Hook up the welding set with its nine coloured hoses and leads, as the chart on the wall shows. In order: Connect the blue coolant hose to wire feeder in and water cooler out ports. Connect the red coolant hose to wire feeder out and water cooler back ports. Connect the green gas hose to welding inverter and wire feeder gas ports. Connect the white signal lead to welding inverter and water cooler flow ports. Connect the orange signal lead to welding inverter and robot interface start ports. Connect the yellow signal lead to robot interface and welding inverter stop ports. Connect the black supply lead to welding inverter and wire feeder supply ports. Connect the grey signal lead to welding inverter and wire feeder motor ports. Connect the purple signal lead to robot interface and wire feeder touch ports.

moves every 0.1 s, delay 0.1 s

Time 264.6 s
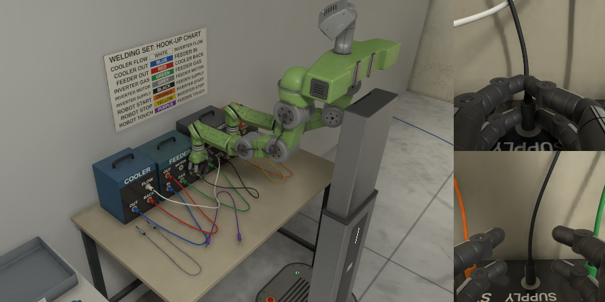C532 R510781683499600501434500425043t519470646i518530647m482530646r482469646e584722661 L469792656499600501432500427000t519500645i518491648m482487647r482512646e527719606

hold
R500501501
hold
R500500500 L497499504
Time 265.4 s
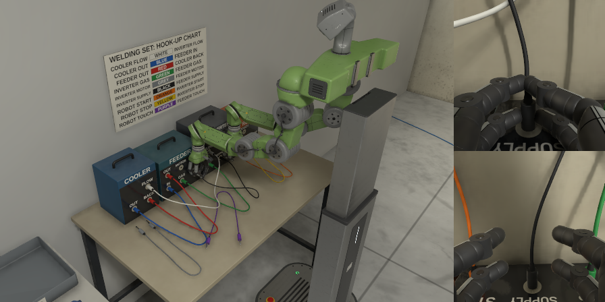C532 R513780683500600500434500425043t519470646i518530647m482530646r482470646e586723660 L469792656499600501432500427000t519501645i518491648m482487647r482512646e528719605

R543484508 Lt500524502i500479499m500484500r500518501
R550481510 Lt500530503i500474501m500481501r500519501
R552480510 Lt500517501m500485501
R546483508 L504494498t500506500i500493500m500494500r500505500
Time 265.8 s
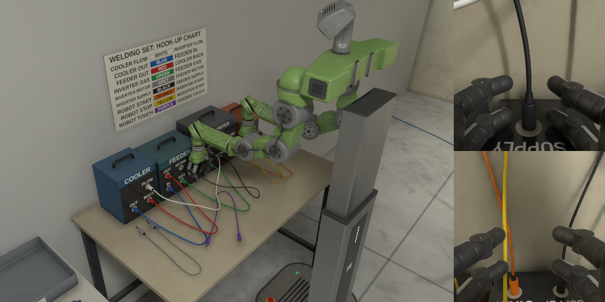C532 R531773686498600500434499425043t519470646i518530646m482530646r482470646e600725658 L469792656499600501432500427039t519528647i518473646m482472647r482528647e528720605

R535487506e523492495 L508486493499500499500
R522492504 L513480488i500502500m500501500e510501491
L518476484m500501500r500499500
L526476478499500499500
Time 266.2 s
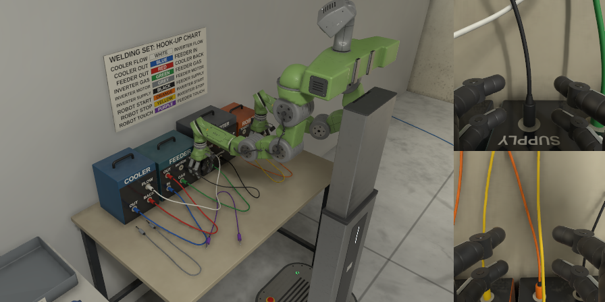C532 R544768688499600500434499425043t519470646i518530646m482530646r482470646e612723656 L473786653499600501432500427045t519530647i518469646m482469646r482531647e531719602

L532473472499499499500
L536474469
R502499499 L537475469
L532478473
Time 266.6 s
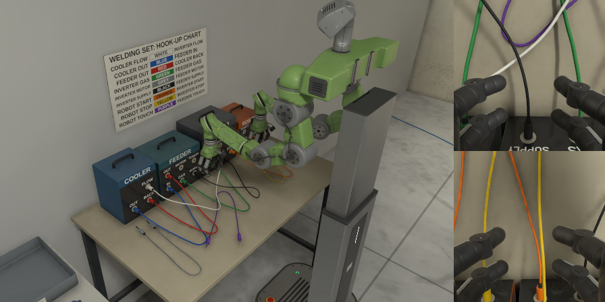C532 R544768688500600500434500425043t519470646i518530646m482530646r482470646e612723656 L486774641499600501433500426044t519530647i518470646m482470647r482530647e543720591

L524484479499499499500
L514490487
L506496495
hold
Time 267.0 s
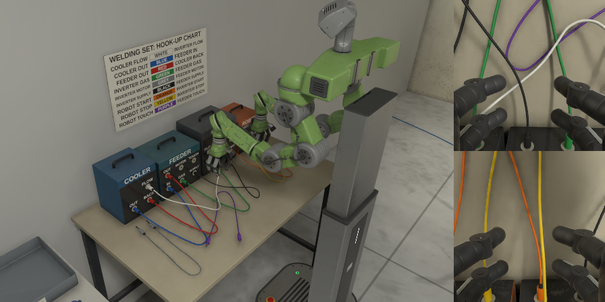C532 R544768688500600500434500425043t519470646i518530646m482530646r482470646e612723656 L495768633499600501434500425044t519530647i518470646m482470647r482530647e553718583

hold
L502500499
B500502500
B501508500
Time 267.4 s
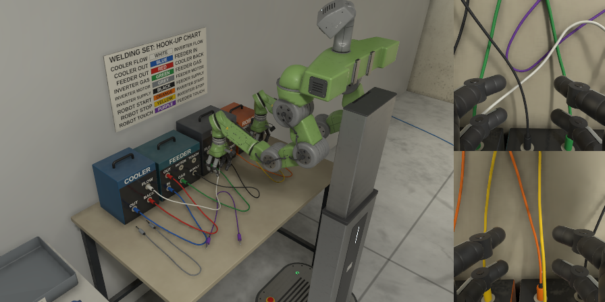C532 R544768688500600500434500425043t519470646i518530646m482530646r482470646e612723656 L495768633500600500434500425044t519530647i518470646m482470647r482530647e552718583

B502516500
L498500498 B503525500
B503533501
B504540501
